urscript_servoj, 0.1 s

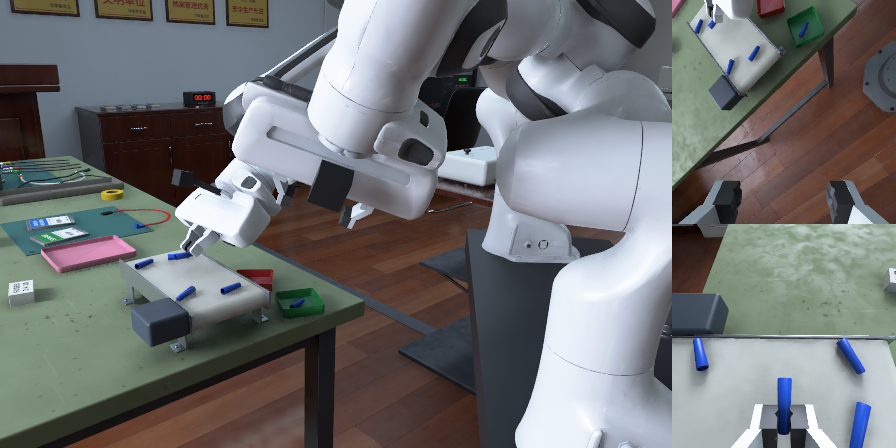R joints 53 47 -8 85 109 11 73, 632 176 102, 43 65 -62, 81 -58 -4, 8. L joints -79 -79 49 168 77 100 30, 371 397 250, 38 -37 -85, -92 -21 -33, 57. Camera 246 930 402, 18 -94 -30, -98 -20 2
servoj([0.9246, 0.8197, -0.1312, 1.4858, 1.9046, 0.1880, 1.2684]) # right
rq_move(230) # right
servoj([-1.3806, -1.3735, 0.8536, 2.9251, 1.3509, 1.7437, 0.5260]) # left
rq_move(74) # left

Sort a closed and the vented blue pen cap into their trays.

servoj([0.8813, 0.7640, -0.1162, 1.5370, 1.7039, 0.3330, 1.3854]) # right
rq_move(255) # right
servoj([-1.4177, -1.2524, 0.9915, 2.8194, 1.4678, 1.7134, 0.5170]) # left
rq_move(176) # left
